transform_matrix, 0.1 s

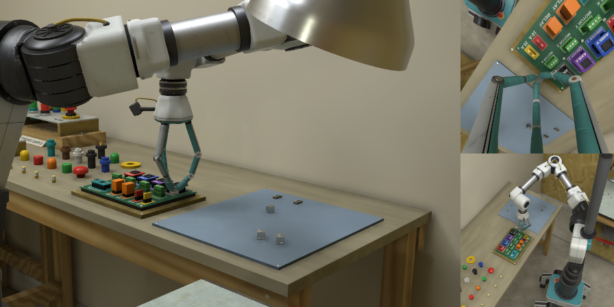R 431 -166 50, -1 0 -100, 100 -4 -1, 9, tips 0 -8 198, 12 4 199, -12 4 199. Base. Camera -681 -868 418, 87 44 -22, 45 -89 2
matrix: 0.039 0.999 -0.006 0.431 0.999 -0.039 0.000 -0.166 0.000 -0.006 -1.000 0.050; gripper: 0.009; thumb: 0.000 -0.008 0.198; index: 0.012 0.004 0.199; middle: -0.012 0.004 0.199
base: 0.000 0.000 0.000

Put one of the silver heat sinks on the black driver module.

matrix: 0.221 0.975 0.002 0.482 0.975 -0.221 0.003 -0.142 0.003 0.001 -1.000 0.054; gripper: 0.000; thumb: 0.000 -0.008 0.197; index: 0.005 0.003 0.197; middle: -0.005 0.003 0.196
